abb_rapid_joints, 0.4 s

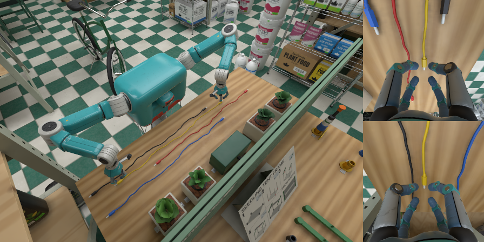R joints 127 121 -122 130 91 -91 78, 289 -502 893, -2 -16 -99, 66 -74 11, 31, tips 0 -23 123, 22 0 123, 0 22 123, -22 0 123. L joints 122 81 -113 135 102 -75 110, 343 303 893, 1 15 -99, -75 -65 -11, 31, tips 0 22 123, 23 0 123, 0 -23 123, -23 0 123. Torso joints 324. Base. Camera 770 -479 1791, -43 41 -80, 72 69 -3
T_ROB_R: MoveAbsJ [126.6,121.5,-122.3,129.8,90.9,-91.3,77.9], vmax, fine, tool0;
T_ROB_R: g_MoveTo 31.4;
T_ROB_R: Set_thumb [0.0,-22.7,123.1];
T_ROB_R: Set_index [22.1,0.0,123.2];
T_ROB_R: Set_middle [0.0,22.1,123.2];
T_ROB_R: Set_ring [-22.1,0.0,123.2];
T_ROB_L: MoveAbsJ [121.7,81.3,-112.7,134.7,102.3,-75.2,110.0], vmax, fine, tool0;
T_ROB_L: g_MoveTo 31.4;
T_ROB_L: Set_thumb [0.0,22.3,123.1];
T_ROB_L: Set_index [22.5,0.0,123.2];
T_ROB_L: Set_middle [0.0,-22.5,123.2];
T_ROB_L: Set_ring [-22.6,0.0,123.2];
Set_torso [324.2];
Set_base [0.0,0.0,0.0];

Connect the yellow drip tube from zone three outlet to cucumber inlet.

T_ROB_R: MoveAbsJ [123.1,119.9,-125.6,130.3,88.1,-84.8,78.8], vmax, fine, tool0;
T_ROB_R: Set_thumb [0.0,-22.8,123.1];
T_ROB_R: Set_index [22.4,0.0,123.3];
T_ROB_R: Set_middle [0.0,22.4,123.3];
T_ROB_R: Set_ring [-22.4,0.0,123.3];
T_ROB_L: MoveAbsJ [117.7,80.6,-114.2,135.7,97.2,-72.2,112.0], vmax, fine, tool0;
T_ROB_L: Set_thumb [0.0,22.4,123.1];
T_ROB_L: Set_index [22.3,0.0,122.7];
T_ROB_L: Set_middle [0.0,-22.3,122.7];
T_ROB_L: Set_ring [-22.3,0.0,122.7];
Set_base [-0.1,0.0,0.0];
